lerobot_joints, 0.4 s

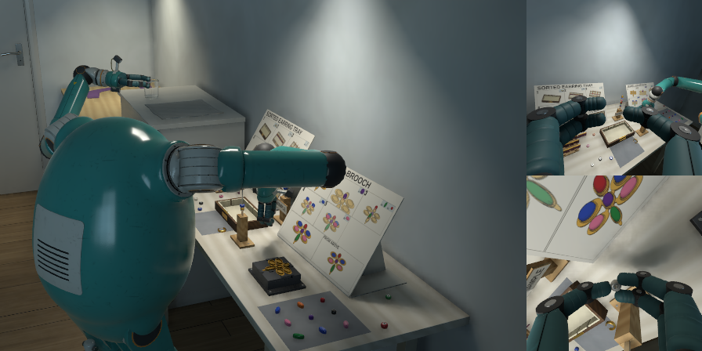R joints 78 53 -75 111 -109 76 58, 452 -128 79, 20 5 -98, -93 -31 -20, 5, tips 0 -12 129, 12 12 130, -12 8 130. L joints 34 61 30 80 -56 88 -131, 470 410 437, 47 -88 -8, -88 -47 11, 21, tips 0 20 129, 12 -18 130, -12 -18 130. Torso joints 484. Base. Camera -928 -1116 846, 76 56 -34, 60 -80 2
{"right_j1.pos": 78.1, "right_j2.pos": 53.3, "right_j3.pos": -75.5, "right_j4.pos": 110.8, "right_j5.pos": -109.4, "right_j6.pos": 76.1, "right_j7.pos": 57.7, "right_grip.pos": 4, "right_thumb_x.pos": 0.0, "right_thumb_y.pos": -12.3, "right_thumb_z.pos": 129.1, "right_index_x.pos": 11.5, "right_index_y.pos": 11.7, "right_index_z.pos": 130.4, "right_middle_x.pos": -11.5, "right_middle_y.pos": 7.6, "right_middle_z.pos": 129.8, "left_j1.pos": 34.5, "left_j2.pos": 60.9, "left_j3.pos": 29.6, "left_j4.pos": 79.6, "left_j5.pos": -56.2, "left_j6.pos": 87.8, "left_j7.pos": -130.7, "left_grip.pos": 16, "left_thumb_x.pos": 0.0, "left_thumb_y.pos": 19.7, "left_thumb_z.pos": 129.3, "left_index_x.pos": 11.5, "left_index_y.pos": -18.1, "left_index_z.pos": 130.4, "left_middle_x.pos": -11.5, "left_middle_y.pos": -18.1, "left_middle_z.pos": 130.4, "t1.pos": 483.6, "forward.pos": 0.0, "left.pos": 0.0, "turn_left.pos": 0.0}

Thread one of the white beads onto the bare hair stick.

{"right_j1.pos": 84.2, "right_j2.pos": 57.7, "right_j3.pos": -69.5, "right_j4.pos": 119.5, "right_j5.pos": -105.9, "right_j6.pos": 80.8, "right_j7.pos": 62.7, "right_grip.pos": 3, "right_thumb_x.pos": 0.0, "right_thumb_y.pos": -11.6, "right_thumb_z.pos": 128.5, "right_index_x.pos": 11.5, "right_index_y.pos": 10.6, "right_index_z.pos": 130.1, "right_middle_x.pos": -11.5, "right_middle_y.pos": 8.2, "right_middle_z.pos": 129.9, "left_j1.pos": 34.5, "left_j2.pos": 60.9, "left_j3.pos": 29.6, "left_j4.pos": 79.4, "left_j5.pos": -56.2, "left_j6.pos": 87.9, "left_j7.pos": -130.8, "left_grip.pos": 16, "left_thumb_x.pos": 0.0, "left_thumb_y.pos": 19.9, "left_thumb_z.pos": 129.4, "left_index_x.pos": 11.5, "left_index_y.pos": -18.3, "left_index_z.pos": 130.6, "left_middle_x.pos": -11.5, "left_middle_y.pos": -18.3, "left_middle_z.pos": 130.6, "t1.pos": 483.6, "forward.pos": -0.1, "left.pos": 0.1, "turn_left.pos": 0.0}
